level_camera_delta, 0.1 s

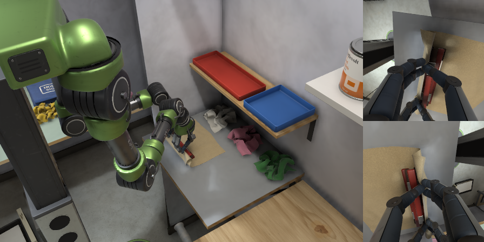R -68 1047 1064, -16 98 -9, -85 -18 -50, 0, tips 0 -6 146, 12 5 147, -12 5 147. L -130 1048 1169, -16 98 -9, 82 19 54, 0, tips 0 6 145, 12 -5 147, -12 -4 146. Base. Camera 1997, -4 64 77, 100 7 0

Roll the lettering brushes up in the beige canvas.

R503501502504500492500t500518491i500486493m500486493 L504500503504500492500t500484492i500512494m500512495 B500500500
